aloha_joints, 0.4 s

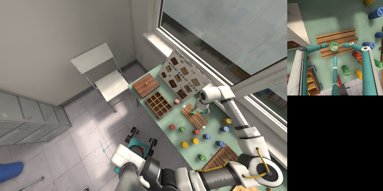R joints 132 46 -114 90 -83 94 14, 619 -277 113, 1 -24 -97, -90 -42 10, 55, tips 0 -34 200, 29 17 199, -29 17 199. Torso joints 163. Base. Camera 257 21 909, 31 18 -93, 49 -87 -1
[2.304, 0.798, -1.995, 1.575, -1.445, 1.647, 0.251, 0.32, 0.000, -0.034, 0.200, 0.029, 0.017, 0.199, -0.029, 0.017, 0.199, 0.163, 0.000, 0.000, 0.000]

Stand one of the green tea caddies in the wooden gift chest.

[2.282, 0.930, -1.973, 1.549, -1.319, 1.543, 0.182, 0.32, 0.000, -0.034, 0.199, 0.029, 0.017, 0.200, -0.030, 0.017, 0.199, 0.161, 0.000, 0.000, 0.000]
